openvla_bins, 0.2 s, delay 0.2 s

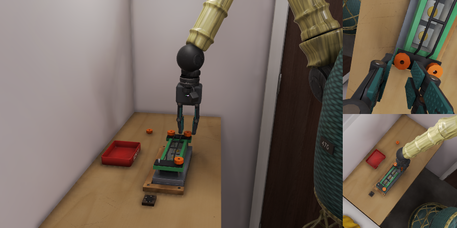R 56 43 1010, -2 94 33, -99 -7 14, 32. Camera 1364, 1 -94 -34

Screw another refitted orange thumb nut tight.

128 128 129 128 136 131 50
